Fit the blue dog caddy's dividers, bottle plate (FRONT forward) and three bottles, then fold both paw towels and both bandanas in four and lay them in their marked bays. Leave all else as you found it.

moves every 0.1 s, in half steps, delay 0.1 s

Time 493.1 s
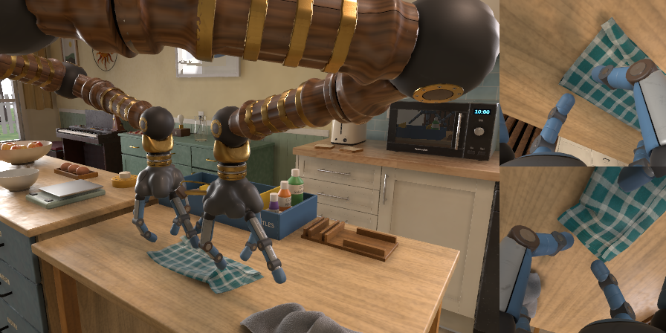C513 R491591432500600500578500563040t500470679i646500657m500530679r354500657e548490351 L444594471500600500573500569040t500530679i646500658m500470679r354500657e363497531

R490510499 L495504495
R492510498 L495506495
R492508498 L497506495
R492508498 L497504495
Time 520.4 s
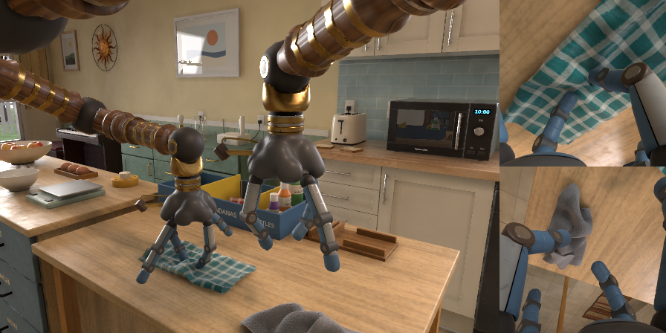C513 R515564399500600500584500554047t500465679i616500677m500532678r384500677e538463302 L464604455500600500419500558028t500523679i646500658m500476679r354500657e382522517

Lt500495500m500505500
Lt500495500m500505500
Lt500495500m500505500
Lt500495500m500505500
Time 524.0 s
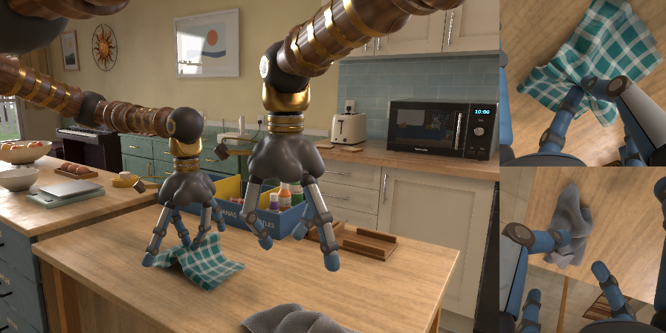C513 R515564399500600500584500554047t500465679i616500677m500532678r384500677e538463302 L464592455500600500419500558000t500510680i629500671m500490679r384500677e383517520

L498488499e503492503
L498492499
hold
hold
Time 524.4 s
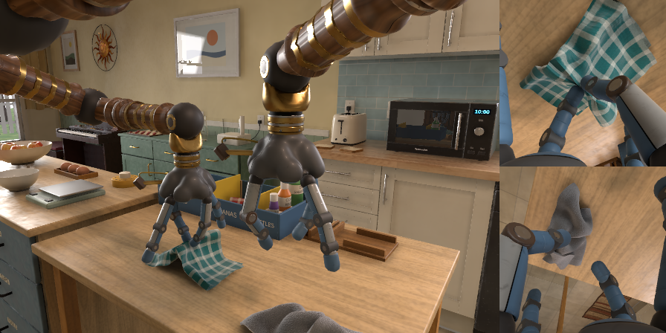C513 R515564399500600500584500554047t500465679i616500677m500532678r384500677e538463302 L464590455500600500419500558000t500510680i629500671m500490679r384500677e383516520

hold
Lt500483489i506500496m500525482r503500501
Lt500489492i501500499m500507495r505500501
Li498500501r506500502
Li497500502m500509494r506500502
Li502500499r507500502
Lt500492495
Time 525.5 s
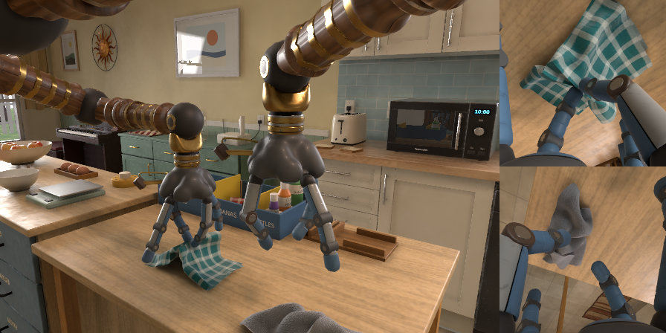C513 R515564399500600500584500554047t500465679i616500677m500532678r384500677e538463302 L464590455500600500419500558000t500507677i626500673m500487680r398500681e383516520

Li505500497r505500500
Lr506500500
Lr506500500
L496496499i501500499r506500500
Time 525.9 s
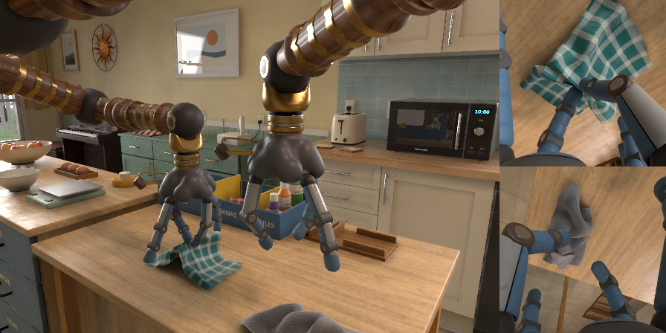C513 R515564399500600500584500554047t500465679i616500677m500532678r384500677e538463302 L464590455500600500419500558000t500507677i627500672m500487680r405500681e383516520

L496490499r506500500
L498482501i498500501r506500500
L498476501i494500503r505500499
L496470499i493500503r505500499
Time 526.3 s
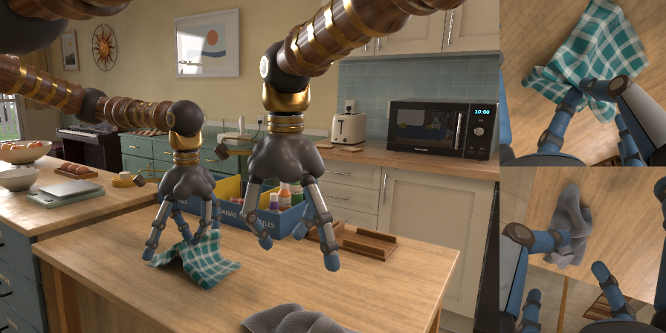C513 R515564399500600500584500554047t500465679i616500677m500532678r384500677e538463302 L465588455500600500419500558000t500507677i627500672m500487680r412500681e383514520

L496466499i494500503r505500499
L498464499i493500503r505500499
L498464499i493500503r504500499
L496464499
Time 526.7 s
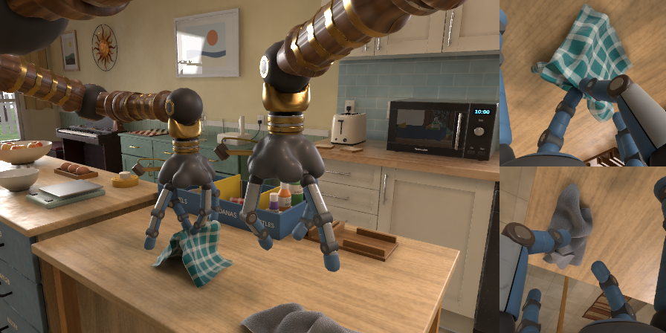C513 R515564399500600500584500554047t500465679i616500677m500532678r384500677e538463302 L464580455500600500419500558000t500507677i618500677m500487680r418500679e384511521

L496464499i494500502
L498464501i495500501e507478504
L497466503i495500501e505476505
L497466505i495500501
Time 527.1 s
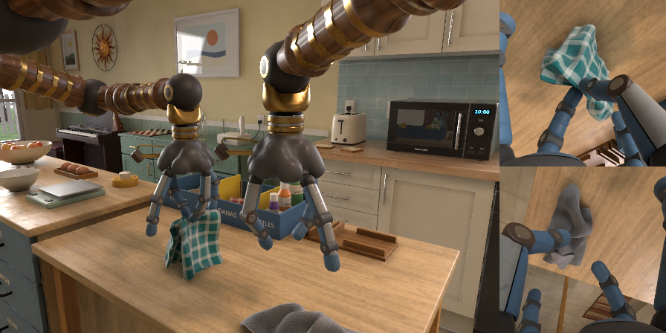C513 R515564399500600500584500554047t500465679i616500677m500532678r384500677e538463302 L464573455500600500418500558000t500507677i610500679m500487680r420500679e385507522

L496468509i494500501
L495470517i494500501
L496474524i494500501
L495478526i494500501
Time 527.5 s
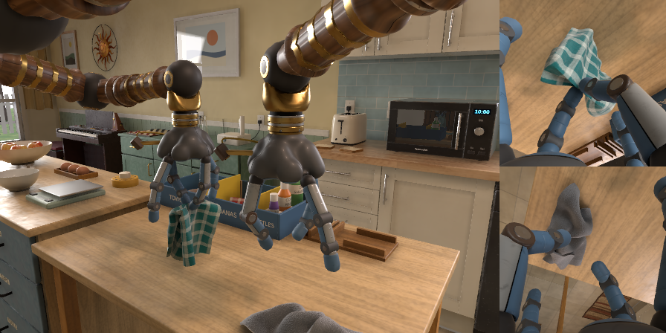C513 R515564399500600500584500554047t500465679i616500677m500532678r384500677e538463302 L464566458500600500419500558000t500507677i603500680m500487680r420500679e383504524

L494482530500502500500i494500501
L494484530i495500500
L494484531i495500500
L494486531i495500500
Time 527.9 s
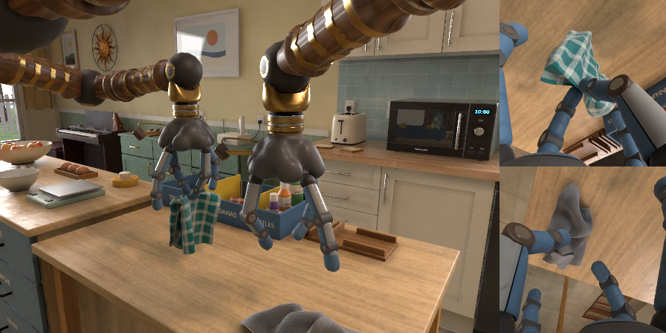C513 R515564399500600500584500554047t500465679i616500677m500532678r384500677e538463302 L464563464500600500419500559000t500507677i597500681m500487680r420500679e380502526

L496486532i495500500
L496486532i495500500m500513493
L494484531500502500500i495500500e485484509
L494486530t500491494i495500499e485484509
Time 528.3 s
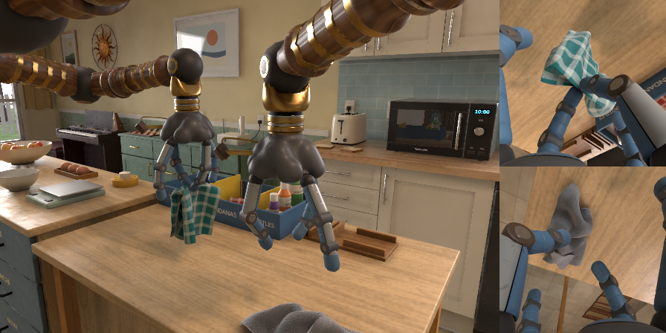C513 R515564399500600500584500554047t500465679i616500677m500532678r384500677e538463302 L463559472500600500419500559001t500508678i590500681m500487679r420500679e375499528

L494486530i495500499
L494484531i496500499
L494484531i495500499
L496486532i495500499
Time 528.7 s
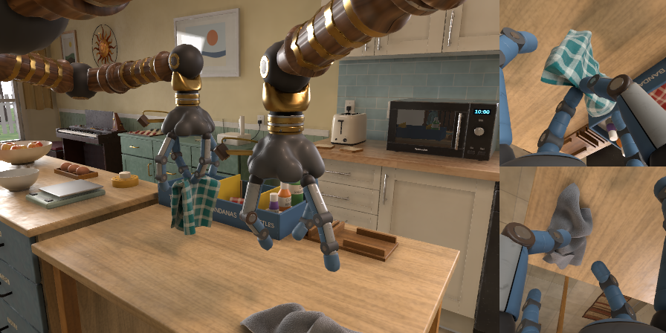C513 R515564399500600500584500554047t500465679i616500677m500532678r384500677e538463302 L462556478500600500420500560001t500507677i584500680m500487679r420500679e371497530

L496486532500502500500t500491494
L494486530
L494486530
L495486528
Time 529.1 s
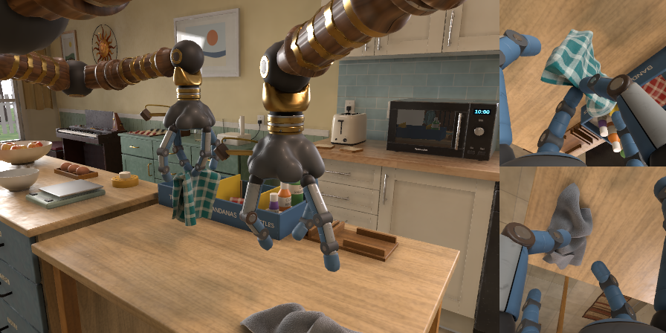C513 R515564399500600500584500554047t500465679i616500677m500532678r384500677e538463302 L462554485500600499420500560001t500507677i580500679m500487679r420500679e368495531

L494488523t500490494
L496492515
L497494510
L497496505t500491494
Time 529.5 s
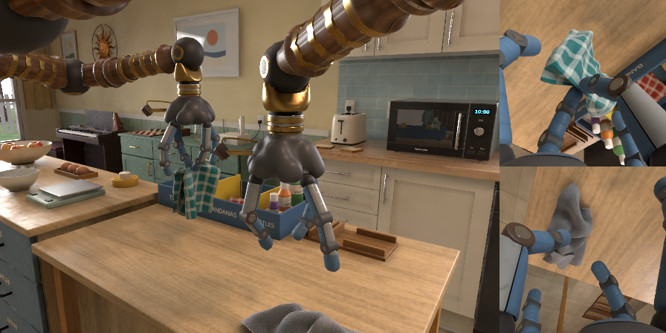C513 R515564399500600500584500554047t500465679i616500677m500532678r384500677e538463302 L462552490500600499420500560001t500507677i580500679m500487679r420500679e367494531

hold
hold
hold
hold
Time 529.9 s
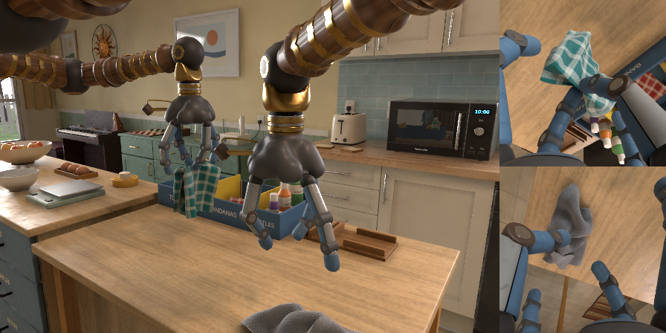C513 R515564399500600500584500554047t500465679i616500677m500532678r384500677e538463302 L462551490500600500420500560001t500507677i580500679m500487679r420500679e366494531

hold
hold
hold
hold
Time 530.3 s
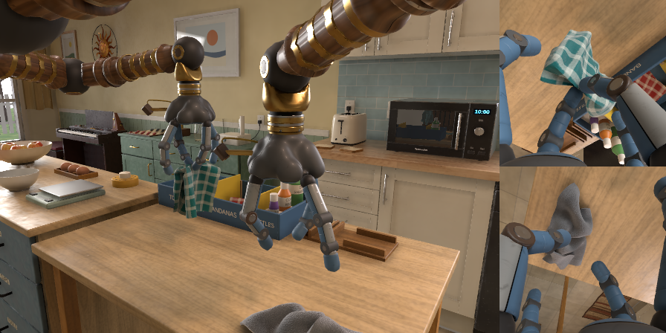C513 R515564399500600500584500554047t500465679i616500677m500532678r384500677e538463302 L462551490500600500420500560001t500507677i580500679m500487679r420500679e366494531

hold
hold
hold
hold
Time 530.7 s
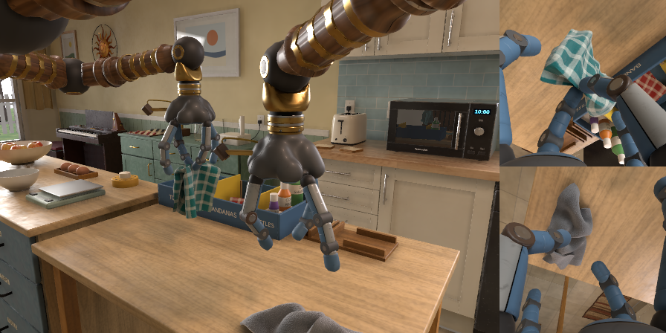C513 R515564399500600500584500554047t500465679i616500677m500532678r384500677e538463302 L462551490500600500420500560001t500507677i580500679m500487679r420500679e366494531

hold
L495498505
L493496513
L491494525
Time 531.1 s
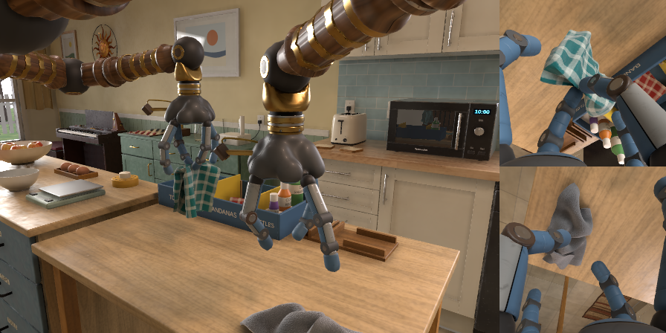C513 R515564399500600500584500554047t500465679i616500677m500532678r384500677e538463302 L461551491500600500420500560001t500507677i580500679m500487679r420500679e366494531

L490492537e482488506
L485492548
L484492554
L486492554
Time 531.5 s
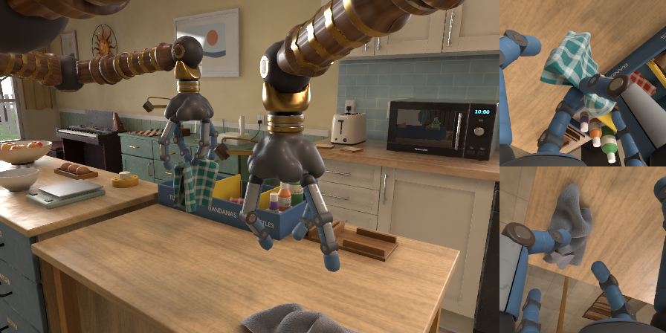C513 R515564399500600500584500554047t500465679i616500677m500532678r384500677e538463302 L459550502500600499420500560001t500507677i580500679m500487679r420500679e360492533

L485490556
L484490554
L484490554
L486490554e478488505
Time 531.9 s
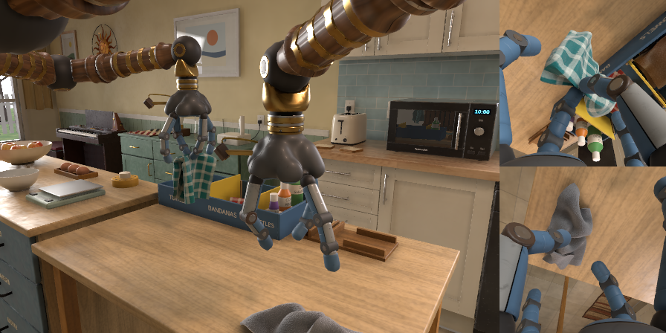C513 R515564399500600500584500554047t500465679i616500677m500532678r384500677e538463302 L456548514500600499420500560001t500507677i580500679m500487679r420500679e354491534

L485490556
L487490557
L492492556
L493494556
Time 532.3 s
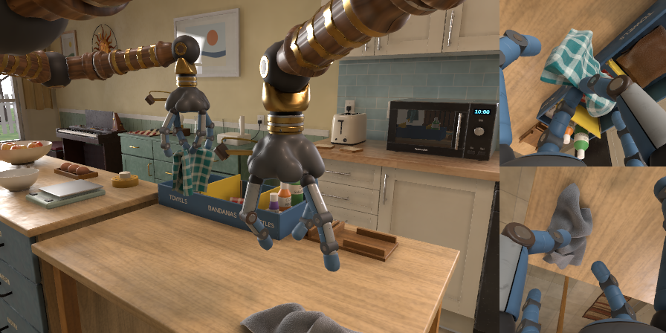C513 R515564399500600500584500554047t500465679i616500677m500532678r384500677e538463302 L454546525500600499420500560001t500507677i580500679m500487679r420500679e351489534

L496496555
L498498555e504488501
L502498556502502499500
L506498555
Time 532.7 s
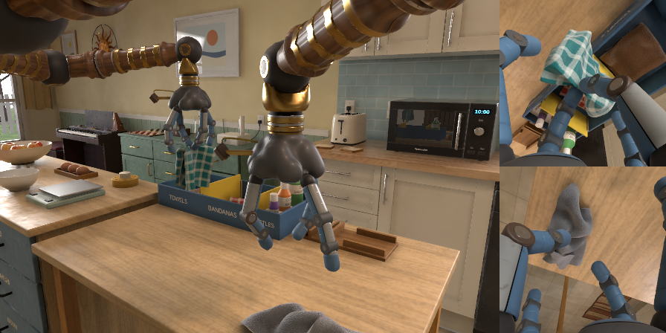C513 R515564399500600500584500554047t500465679i616500677m500532678r384500677e538463302 L455546539500600499421500561001t500507677i580500679m500487679r420500679e351487535

L509500554
L510502554
L510502554
L510502554
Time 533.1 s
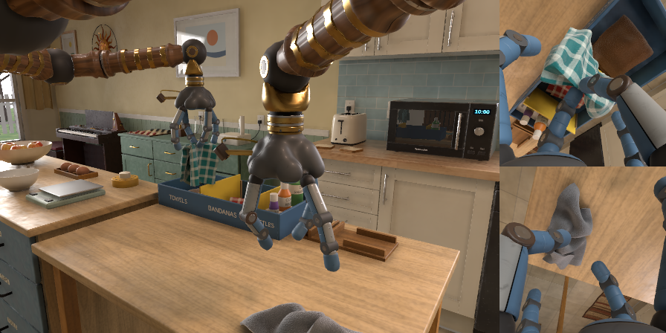C513 R515564399500600500584500554047t500465679i616500677m500532678r384500677e538463302 L457547551500600499421501561001t500507677i580500679m500487679r420500679e354487534

L510502554e530490497
R496498499 L513502553e534490497
L513504553e536496495
L516512541e539504494
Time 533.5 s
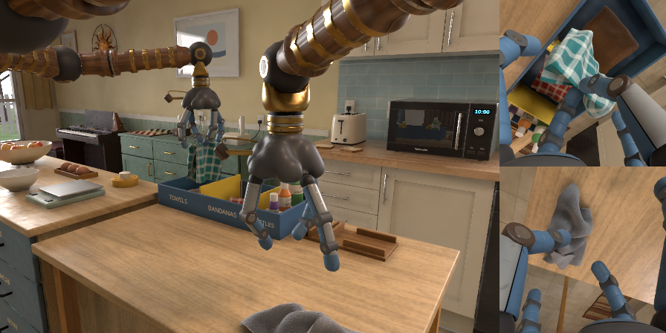C513 R514564399500600500584500554047t500465679i616500677m500532678r384500677e538463302 L460547562500600499421500561001t500507677i580500679m500487679r420500679e359485534

L519520530e535504493
L520526511501498498500
L517524498499498496500
L518524488
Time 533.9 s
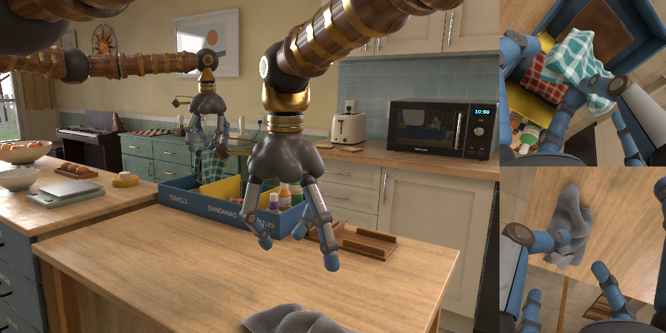C513 R515564399500600500584500554047t500465679i616500677m500532678r384500677e538463302 L466553567501600499420502560001t500507677i580500679m500487679r420500679e366487532

L514524485
L514526485499500498500
L514526485
L516526486499500496500
